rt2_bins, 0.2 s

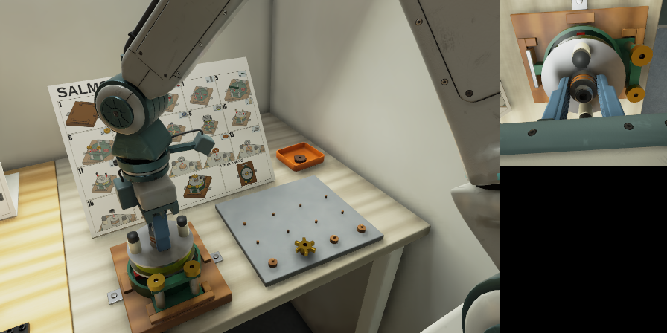R 484 182 881, -1 0 -100, -100 -1 1, 32. Base. Camera 53 256 1268, 74 -41 -53, -49 -87 -1

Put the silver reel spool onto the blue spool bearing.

0 128 128 121 128 128 128 204 128 128 128
